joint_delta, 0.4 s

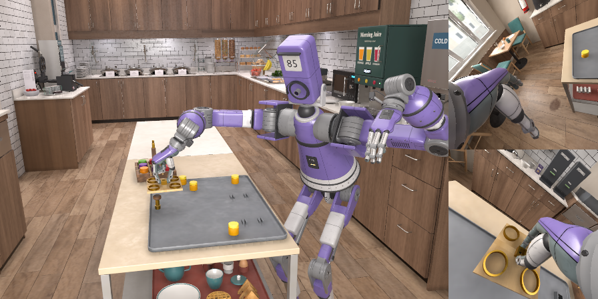R joints 128 54 -92 92 56 -83 79, 625 -329 123, 1 0 -100, 78 -63 0, 8, tips 15 29 124, 16 61 126, 7 44 64, -10 41 57. L joints 152 93 -74 118 94 -97 26, 389 392 301, 0 0 -100, -100 0 0, 96, tips 15 12 123, 21 -106 124, 4 -106 125, -13 -107 122. Torso joints 325. Base. Camera 1536 770 632, -73 -63 -27, -65 76 -2

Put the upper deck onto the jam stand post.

R536666513582534514394492t501512496i502487496m500501498r500501499 L500500500500500500500500 B500500500
